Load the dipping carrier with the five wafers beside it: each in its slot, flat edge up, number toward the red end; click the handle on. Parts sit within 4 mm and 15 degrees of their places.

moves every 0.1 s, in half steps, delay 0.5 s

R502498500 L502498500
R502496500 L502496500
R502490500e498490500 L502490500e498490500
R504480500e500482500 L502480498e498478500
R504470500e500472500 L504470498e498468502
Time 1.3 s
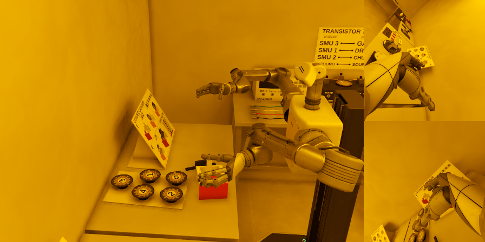C526 R529676686455508411411496545103t509490633i525612635m507613635r489613631e642684770 L514674517401504511511488599104t509510633i525388635m507387635r489387631e608648469

R504462500e498464500 L504462500e498460502
R502454500e498454500 L502454500e498456502
R502446500e498446500 L502448500e500456500
R502446500e498448500 L502448500e502458500
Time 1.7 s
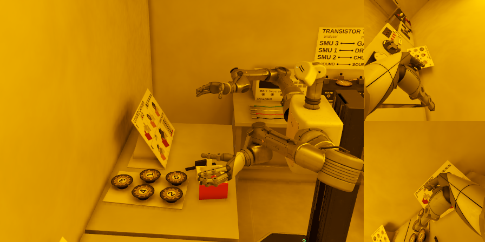C526 R529675686455508411411496545103t509490633i525612635m507613635r489613631e642683770 L514673517401504511511489599104t509510633i525388635m507387635r489387631e608648469

R502452500e498454500 L504452498e502460500
R502458500e498458500 L502456498e500458500
R504458500e500458500 L502458500e498456502
R504458500e500460500 L502460500e498458502
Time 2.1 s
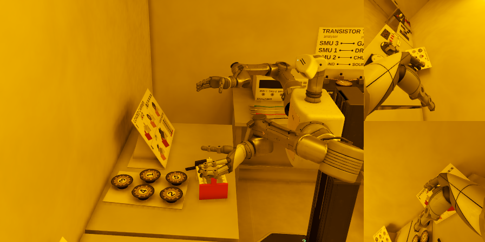C526 R529666686455508411411496545103t509490633i525612635m507613635r489613631e642675770 L514664517401504511511489599104t509510633i525388635m507387635r489387631e609640469

R504460500e498462500 L504460500e498460500
R502458500e498460500 L504458500e498456500
R502454500e498454500 L502456498e498452502
R502454500e498452500 L502454498e498454502
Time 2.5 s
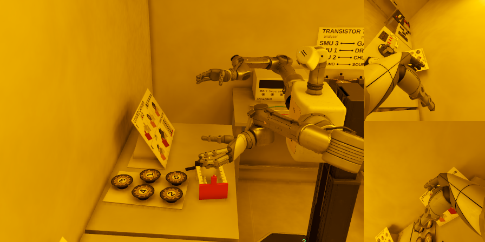C526 R529656686455508411411496545103t509490633i525612635m507613635r489613631e642665770 L514654517401504511511489599104t509510633i525388635m507387635r489387631e609632469

R504456500e500456500 L502456500e498454502
R504460500e498460500 L504460500e498456502
R504458500e498460500 L504456500e498458500
R502454500e498456500 L502454500e498456500
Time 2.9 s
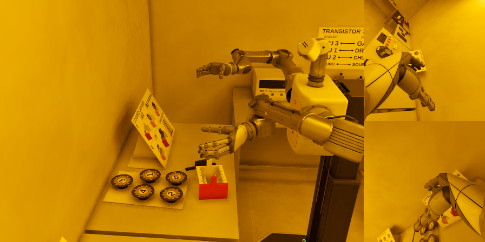C526 R529648686455508411411496545103t509490633i525612635m507613635r489613631e642657770 L514647517401504511511489599104t509510633i525388635m507387635r489387631e609623469

R502454500e498454500 L502454498e498454502
R502456500e498456500 L502456500e498454502
R504458500e498460500 L504460500e498456502
R504460500e498462500 L504462500e498456502
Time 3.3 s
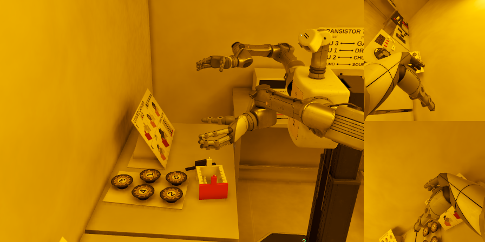C526 R529639686455508411411496545103t509490633i525612635m507613635r489613631e643647770 L514638517401504511511489599104t509510633i525388635m507387635r489387631e609614469

R504458500e498458500 L502458498e498458500
R504456500e498454500 L502456498e498456500
R502454500e498452500 L504454498e498452502
R502454500e498454500 L504452500e498450502
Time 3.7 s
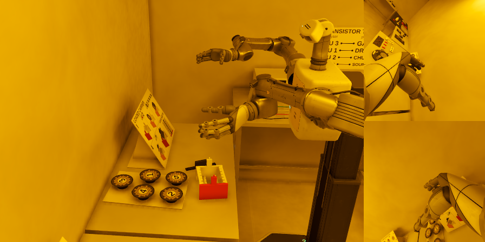C526 R529630686455508411411496545103t509490633i525612635m507613635r489613631e642638770 L514628517401504511511489599104t509510633i525388635m507387635r489387631e609605469

R504456500e498458500 L502458500e496450504
R504464500e498466500 L502466500e494452505
R502476500e498476500 L504474500e494460505
R502484500e498484500 L504484500e496474502
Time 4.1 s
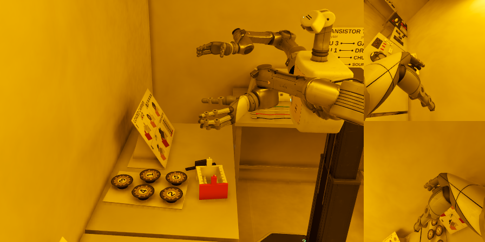C526 R529620686455508411411496545103t509490633i525612635m507613635r489613631e643629770 L514619517401504511511489599104t509510633i525388635m507387635r489387631e609596469

Re498494500
hold
hold
hold
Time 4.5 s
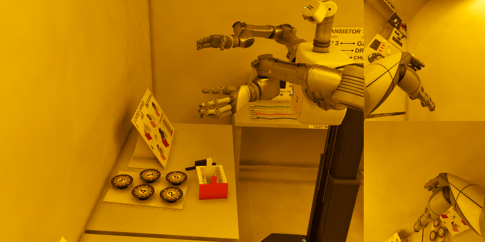C526 R529613686455508411411496545103t509490633i525612635m507613635r489613631e643621770 L514611517401504511511489599104t509510633i525388635m507387635r489387631e609586469

hold
B503496499
B510488496
B518477492
B526467488
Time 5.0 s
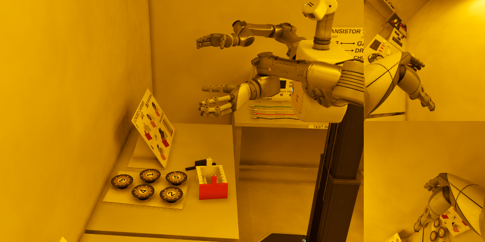C526 R529611686455508411411496545103t509490633i525612635m507613635r489613631e642619770 L514609517401504511511489599104t509510633i525388635m507387635r489387631e608583469

B533459486
B538454484
B539451483
B538451483
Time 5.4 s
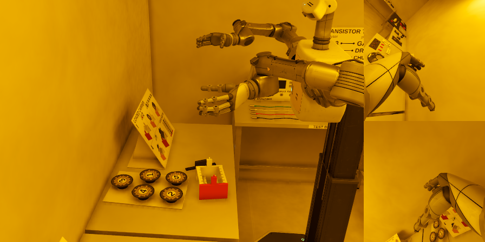C526 R529610687454508412411495546103t509490633i525612635m507613635r489613631e642619773 L513609518401504512511488599104t509510633i525388635m507387635r489387631e606583472

B536454484
B532460486
B525469489
B517478492
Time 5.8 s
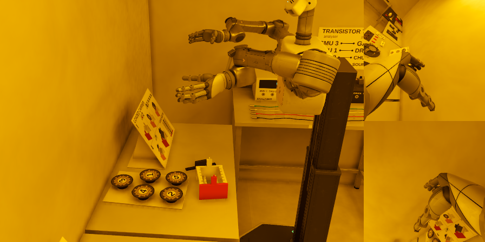C526 R518611715450507414413496550103t509490633i525612635m507613635r489613631e637619790 L494609547401504516516489598104t509510633i525388635m507387635r489387631e589582492

B509489496
L507500485
hold
hold
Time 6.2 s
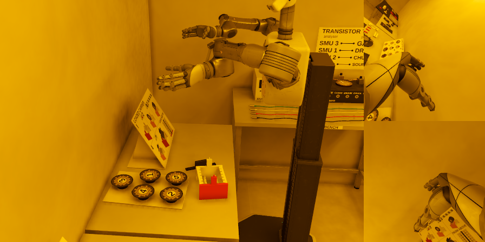C526 R511611739447507416415496553103t509490633i525612635m507613635r489613631e632619812 L480609572402504520520489597104t509510633i525388635m507387635r489387631e570583515

hold
hold
hold
hold
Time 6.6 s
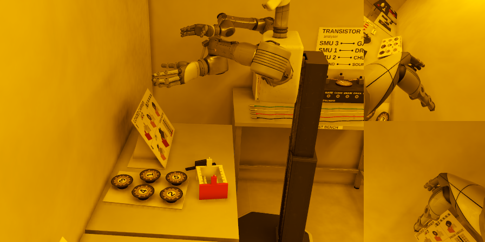C526 R509611747445507416416496554103t509490633i525612635m507613635r489613631e630619818 L475609580402504521521489597104t509510633i525388635m507387635r489387631e565584522

hold
hold
hold
hold
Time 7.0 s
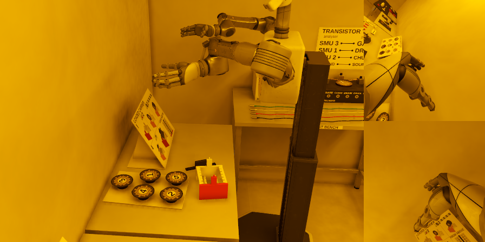C526 R509611746445508417416496554103t509490633i525612635m507613635r489613631e630619818 L475609579402504522521488597104t509510633i525388635m507387635r489387631e565583522

Lr500504501
Lr499525499
Li501500500r499561478
Lr500563450
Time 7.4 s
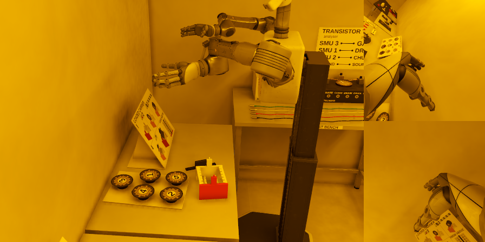C526 R509611746445508417416496554103t509490633i525612635m507613635r489613631e630619818 L475609580402504522521489597104t509510633i525388635m507387635r489387631e565583522

Lr502538445
Lr502509463
Lr501501489
Lr500500496
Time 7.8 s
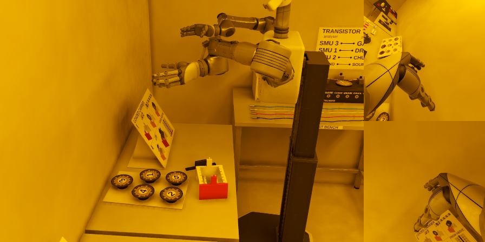C526 R509611746445508417416496554103t509490633i525612635m507613635r489613631e630619818 L475609580402504522521489597104t509510633i525388635m507387635r488405632e565583522

L502502496502500500500t501496501i500503501m500502500
L503508488508500501500t501492501i500507501m500506500
L504518474516500501500t502490500i500510500m500509500
L504534457526498502500t502490500i500510500m500511500
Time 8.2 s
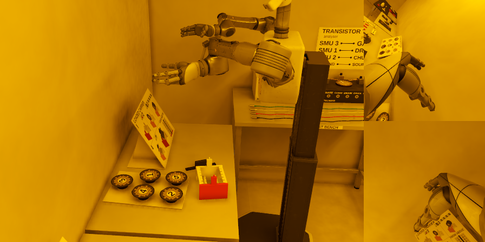C526 R509611746445508417416496554103t509490633i525612635m507613635r489613631e630619818 L475609580402504522521489597104t509510633i526388635m507387635r489457574e565583522

L505544443536498501500t502490500i500509499m500511500
L505548439540496500500t502490500i500509500m500511500e555590463
L503548442540494498500t502490500i500510500m500510500
L503548447538494497500t502489500i500510500m500510500
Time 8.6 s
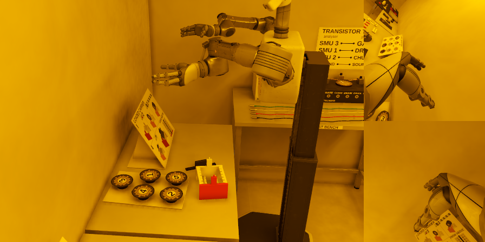C526 R509611746445507417416496554103t509490633i525612635m507613635r489613631e630619818 L475610578402503522521485597095t510504634i526393636m506392635r489457572e565584521

L502548452538492497500t502490500i500511500m500511500
L502548454538490495500t502490500i500511500m500511500
L500548456537488493500t501491500i500511500m500511500e526540496
L500548458537488491500t501492500i500505500m500505500e522534496
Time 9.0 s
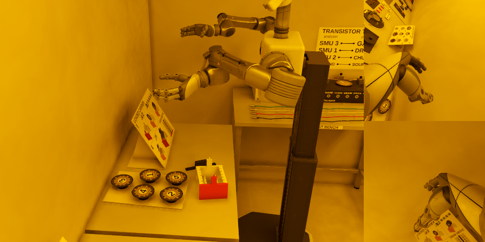C526 R509611746445508417416496554103t509490633i525612635m507613635r489613631e630619818 L475620567402497519519460590069t512491634i526406635m506406635r489457572e575602513

L500550460535486489500t500498500i500505500m500505500e516530497
L501550464533484487500t500498500e508520497
L499548468533482487500t500497499i500504499m500503499r500500499e498508498
L498546472533482485500t500501500i500501500m500501500r500499500e492504499
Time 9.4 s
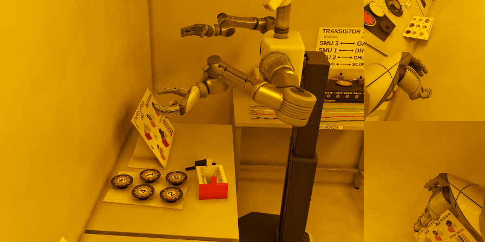C526 R509611746445508417416496554103t509490633i525612635m507613635r489613631e630619818 L475629557401496513513439578046t514480634i526418636m506418635r489457572e584616510

L496546474531480483500t500501500r500499500e482504502
L494544478529478483500t500494499i499503499m500503499r500500499e476496500
L494548482527478484500t500501500i500499500m501500500r500501500e470486503
L495548488524476482500t500500501e462486503
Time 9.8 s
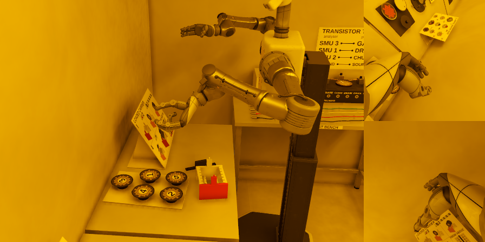C526 R509611746445508417416496554103t509490633i525612635m507613635r489613631e630619818 L474640548400501502501420560033t514474634i526426636m506425635r489457572e588623510

L493546493524474482500m500498501r500500501e452482504
L492544497522474482500e448478507
L492544499520474480500
L490542505520472480500
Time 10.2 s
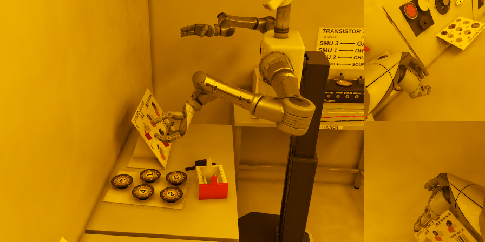C526 R509611746445508417416496554103t509490633i525612635m507613635r489613631e630619818 L473651542401513489483409538029t515473634i525427635m506427635r489456571e585624510

L491544507519470482500
L489544511519468482500
L487542515517468482500
L486542521515468485500
